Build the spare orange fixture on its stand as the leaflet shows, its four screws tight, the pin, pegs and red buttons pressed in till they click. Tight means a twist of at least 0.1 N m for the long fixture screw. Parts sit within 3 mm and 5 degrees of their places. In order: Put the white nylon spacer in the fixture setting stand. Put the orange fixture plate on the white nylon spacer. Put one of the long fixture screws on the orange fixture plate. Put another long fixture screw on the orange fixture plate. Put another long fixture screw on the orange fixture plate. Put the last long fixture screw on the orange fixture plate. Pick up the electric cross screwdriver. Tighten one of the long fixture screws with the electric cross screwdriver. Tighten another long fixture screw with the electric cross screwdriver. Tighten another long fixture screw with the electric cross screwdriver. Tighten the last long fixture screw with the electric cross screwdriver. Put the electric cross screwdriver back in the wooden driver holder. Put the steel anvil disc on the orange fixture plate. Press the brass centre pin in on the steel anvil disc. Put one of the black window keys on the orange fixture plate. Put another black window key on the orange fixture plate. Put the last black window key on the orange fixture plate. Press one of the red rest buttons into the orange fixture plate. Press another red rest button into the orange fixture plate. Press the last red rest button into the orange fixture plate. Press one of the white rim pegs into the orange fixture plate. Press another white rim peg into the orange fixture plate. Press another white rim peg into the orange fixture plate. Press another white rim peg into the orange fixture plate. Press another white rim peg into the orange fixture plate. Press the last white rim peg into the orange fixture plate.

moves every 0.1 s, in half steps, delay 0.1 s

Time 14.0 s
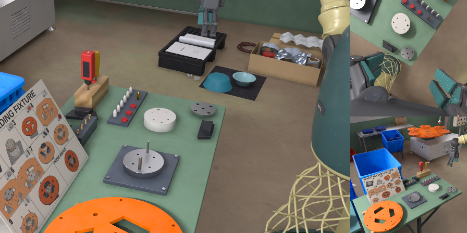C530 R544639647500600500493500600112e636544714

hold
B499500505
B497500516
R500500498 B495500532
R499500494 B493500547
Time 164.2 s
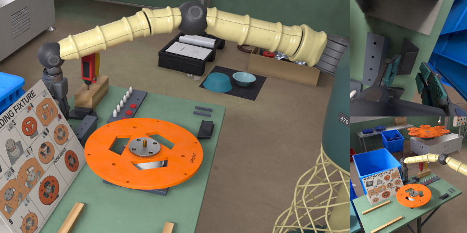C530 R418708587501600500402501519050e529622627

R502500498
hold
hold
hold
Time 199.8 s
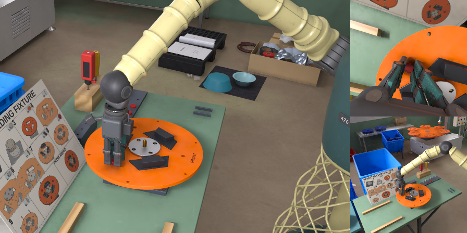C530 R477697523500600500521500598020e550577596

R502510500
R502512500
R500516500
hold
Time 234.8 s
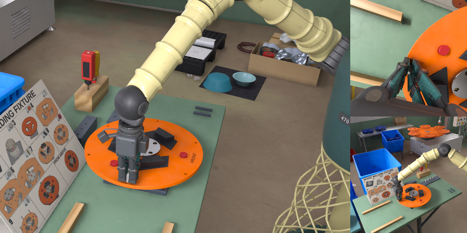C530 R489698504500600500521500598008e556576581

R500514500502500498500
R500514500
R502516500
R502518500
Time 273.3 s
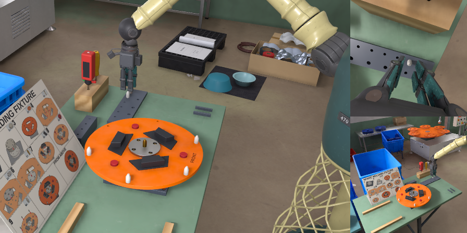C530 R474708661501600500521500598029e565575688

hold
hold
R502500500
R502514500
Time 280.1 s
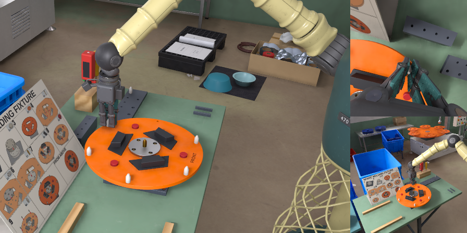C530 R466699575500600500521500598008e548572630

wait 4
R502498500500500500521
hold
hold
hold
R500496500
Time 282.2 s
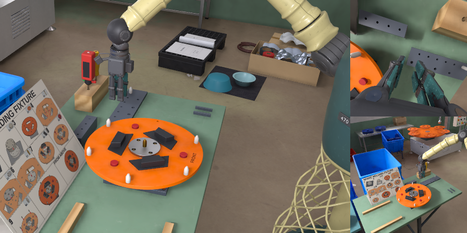C530 R470692615500600500521500598029e558566660

R514520628e528512582
R514520628e528516580
R513520624e529516574
R511524616e524520564
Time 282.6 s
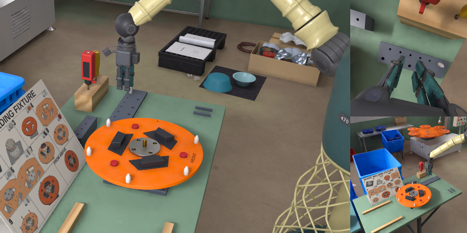C530 R473697644500600499521501598029e565569679

R509526598e518522553
R507528576
R505530552502500502500
R505528534
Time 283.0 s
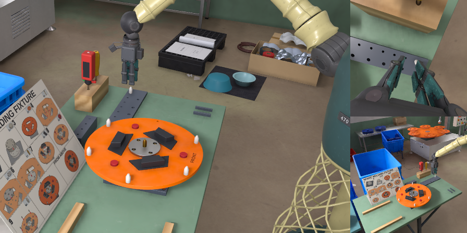C530 R475703666500600499521501598029e569574692

R503522516
R501516506
R500508500
R502504498
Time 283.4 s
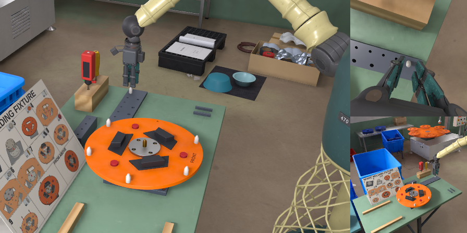C530 R476708671500600500521500598029e568576694

hold
hold
R502500500
R504512499
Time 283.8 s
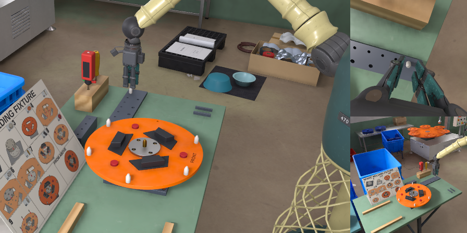C530 R476709671500600500521500598029e568576694

R503526497
R502534498e489520505
R502532498
R502518498
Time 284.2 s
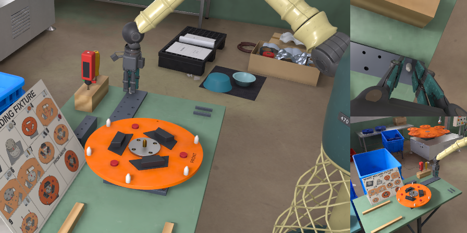C530 R476715671500600500521500598029e566579694

R502502498
hold
hold
hold
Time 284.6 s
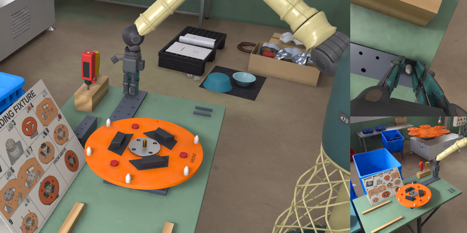C530 R476717671500600500521500598029e565580694

hold
R500500500500500500471
hold
hold
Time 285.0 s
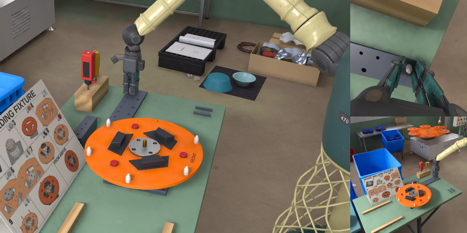C530 R476717671500600500521500598021e565580694

hold
hold
hold
R502492498
R502480498
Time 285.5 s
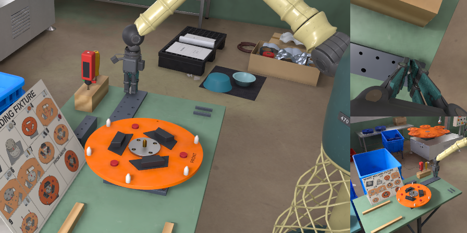C530 R476717671500600500521500598008e565580694

R502462498
R502446498
R512440473
R530444424e516454472
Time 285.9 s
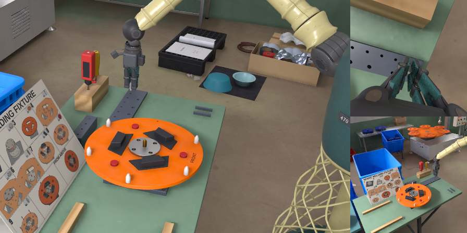C530 R476711671500600500521500598008e568576694

R542454386
R548462375
R551466370e503454440
R553468367e502462442
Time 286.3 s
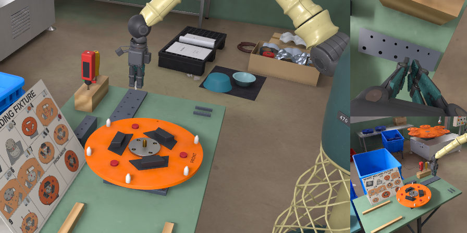C530 R484700650499600501521499598008e571563682

R550472372
R545476377
R545478379e504468434
R546474375498500498500
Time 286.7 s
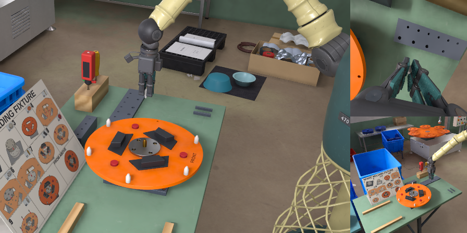C530 R495693622499600501521499598008e572553666

R546478383
R538488402e500484443
R529502426
R519514449
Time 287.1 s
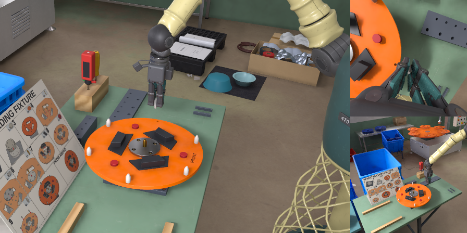C530 R504689597500600501521499598008e573547650

R511520467
R506520482
R503514495
R500508500
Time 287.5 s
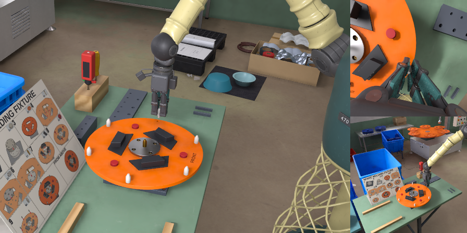C530 R507692589500600500521500598008e570548643

hold
hold
hold
R500500500
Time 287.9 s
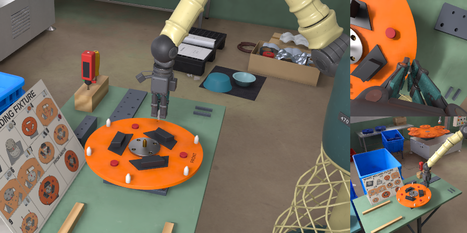C530 R507694588500600500521500598008e570548643

hold
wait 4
R500502500
R498504500
R498506500
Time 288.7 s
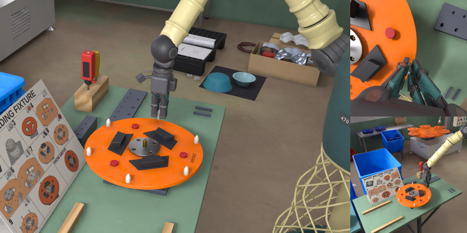C530 R507694589500600500521500598008e570549643

R498508500
R500510500
R502510500
R502510500
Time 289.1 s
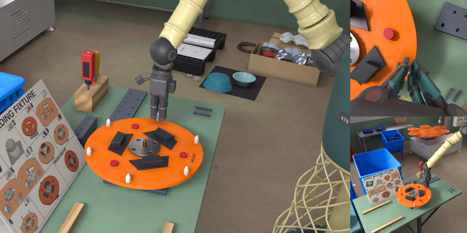C530 R507696589500600500521500598008e568550642

R500510500
R500512500
R500514500
R500516500
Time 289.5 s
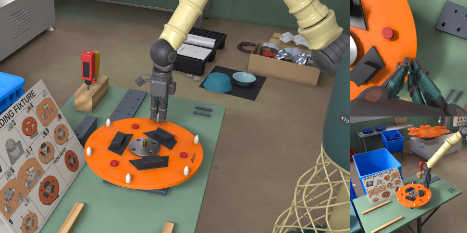C530 R507698589500600500521500598008e568550642

R500518500
R500516500
hold
hold
R500504500
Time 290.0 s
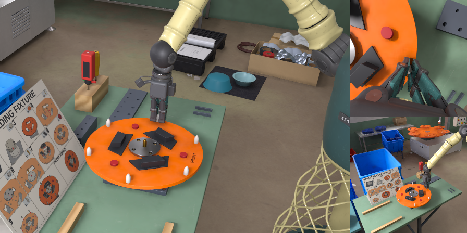C530 R507699589500600500521500598008e567551641

R502498500
R502496500
hold
hold
R502498500
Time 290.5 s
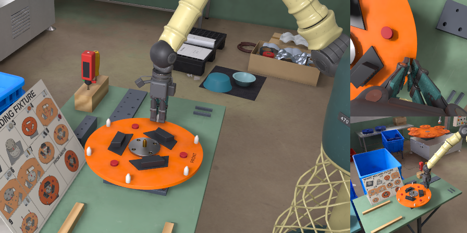C530 R507699589500600500521500598008e567550641

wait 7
R502498500500500500540
R502498500500500500540
R500500500500500500540
hold
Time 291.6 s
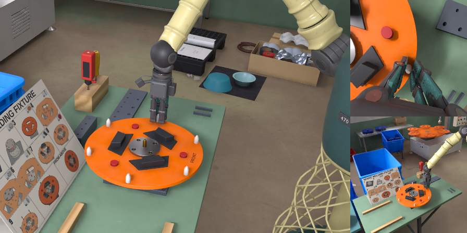C530 R507699589500600500521500598029e568550641

hold
hold
R502494500
R502480498
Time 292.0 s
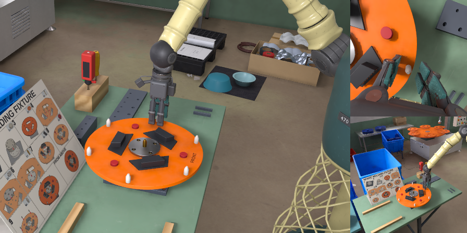C530 R507699589500600500521500598048e567550641

R502458498
R505424497
R512400497e552462533
R518388496e560458538
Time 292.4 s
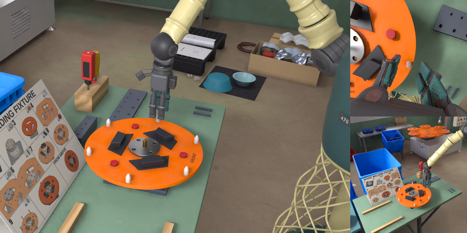C530 R507689589500600500521500598050e573546644

R522398497e558462530
R518428496
R511456495
R505480497
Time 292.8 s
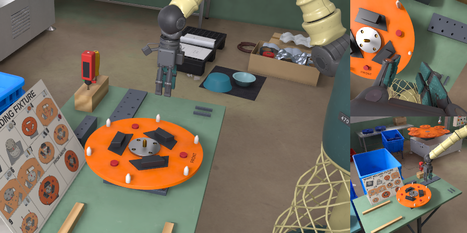C530 R511670588499600499521501598050e585538650

hold
hold
hold
hold
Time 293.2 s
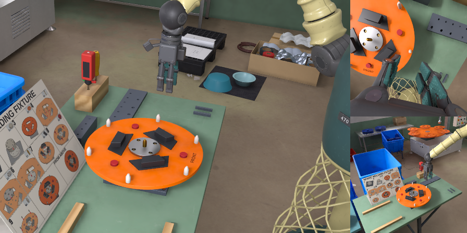C530 R512666588500600500521500598050e586537651

hold
hold
hold
hold
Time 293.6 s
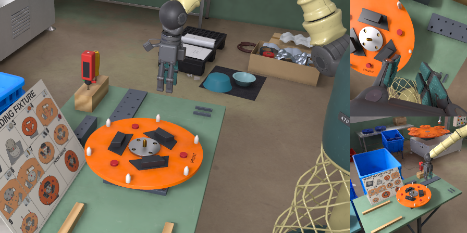C530 R512666588500600500521500598050e586537651

hold
hold
hold
hold
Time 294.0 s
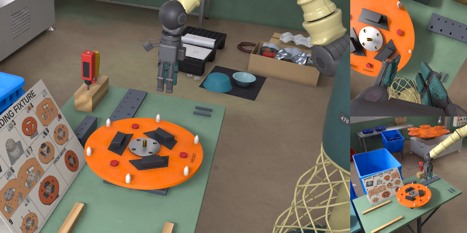C530 R512666588500600500521500598050e586537651

done
